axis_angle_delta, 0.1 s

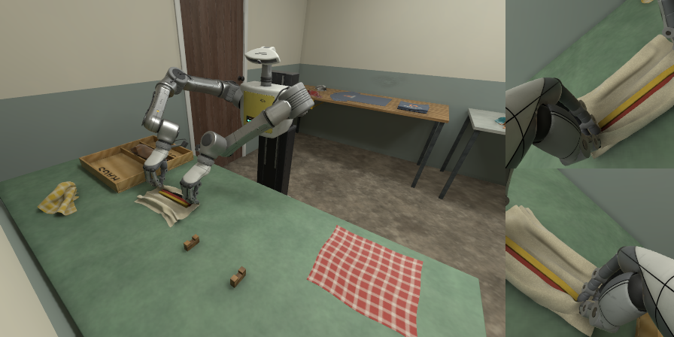R 778 -34 859, 0 0 -100, 99 16 0, 0, tips 18 47 132, 26 60 135, 5 59 135, -11 53 132. L 757 157 859, 0 0 -100, -100 0 0, 0, tips 18 -44 133, 23 -60 136, 7 -59 135, -12 -53 132. Base. Camera 1196 766 1410, -70 -52 -50, -61 79 3

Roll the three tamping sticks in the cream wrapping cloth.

right position: 0.6 0.0 0.0; rotation: 0.66 -0.69 0.31 0.1; thumb: 0.2 2.4 -1.2; index: -0.4 -1.8 -0.8; middle: 0.0 -0.8 -0.4; ring: 0.0 0.0 0.0
left position: 0.5 0.1 0.0; rotation: 0.27 -0.84 0.47 0.1; thumb: 0.3 -2.6 -1.2; index: -0.1 1.7 -0.7; middle: -0.1 1.0 -0.5; ring: 0.0 0.0 0.0
base: 0.0 0.0 0.0
